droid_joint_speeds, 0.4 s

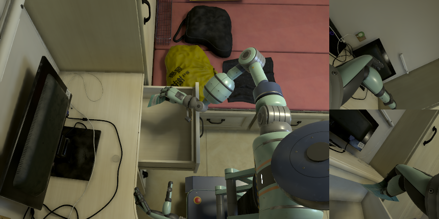R joints 6 77 -50 113 -35 -66 122, 483 -500 787, 58 -31 -76, 65 -39 65, 0, tips 14 44 124, 21 57 126, 4 55 126, -13 51 121. L joints 18 13 -12 137 38 -52 94, 493 39 1135, 21 -96 17, -98 -20 5, 96, tips 15 12 123, 21 -106 124, 4 -106 125, -13 -107 122. Torso joints 365. Camera 443 273 2237, 2 -44 -90, -100 -3 0

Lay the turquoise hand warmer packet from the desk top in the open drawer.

[0.00, -0.10, 0.04, 0.02, 0.34, -0.30, -0.14, 1.00, 0.000, 0.000, 0.000, 0.000, 0.000, 0.000, 0.000, 0.003, 0.000, 0.000, 0.000, 0.000, 0.00, 0.00, 0.00, 0.00, 0.00, 0.00, 0.00, 0.00, 0.000, 0.000, 0.000, 0.000, 0.000, 0.000, 0.000, 0.000, 0.000, 0.000, 0.000, 0.000, 0.000]
